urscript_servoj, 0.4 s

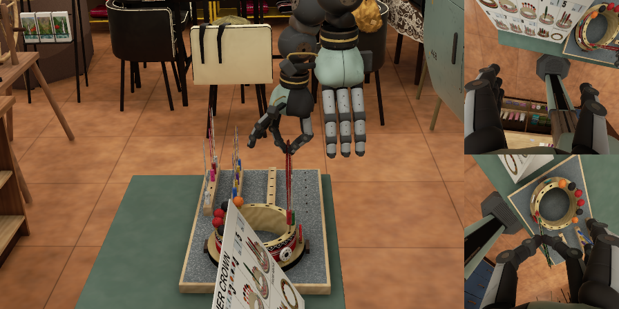R joints 126 11 -122 119 -57 17 -136, 439 -47 1098, 8 -5 -100, 86 -51 9, 0, tips 0 -7 144, 23 78 145, 0 6 146, -23 82 144. L joints 151 44 -121 130 -75 41 -100, 387 215 1258, 0 0 -100, 0 -100 0, 126, tips 0 76 145, 23 -74 147, 0 -74 147, -23 -74 147. Torso joints 846. Base. Camera 588 1218 1727, -2 -89 -45, -100 5 -5
servoj([2.2038, 0.1929, -2.1267, 2.0767, -0.9895, 0.2889, -2.3736]) # right
rq_move(255) # right
set_thumb([0.000, -0.007, 0.144]) # right
set_index([0.023, 0.078, 0.145]) # right
set_middle([0.000, 0.006, 0.146]) # right
set_ring([-0.023, 0.082, 0.144]) # right
servoj([2.6301, 0.7742, -2.1099, 2.2772, -1.3064, 0.7076, -1.7459]) # left
rq_move(0) # left
set_thumb([0.000, 0.076, 0.145]) # left
set_index([0.023, -0.074, 0.147]) # left
set_middle([0.000, -0.074, 0.147]) # left
set_ring([-0.023, -0.074, 0.147]) # left
set_torso([0.846])
set_base([0.000, 0.000, 0.0000])

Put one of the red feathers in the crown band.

servoj([2.1835, 0.1863, -2.1360, 2.0759, -0.9839, 0.2648, -2.3707]) # right
rq_move(254) # right
set_thumb([0.000, 0.015, 0.130]) # right
set_middle([0.000, -0.030, 0.121]) # right
set_base([0.000, 0.000, -0.0001])
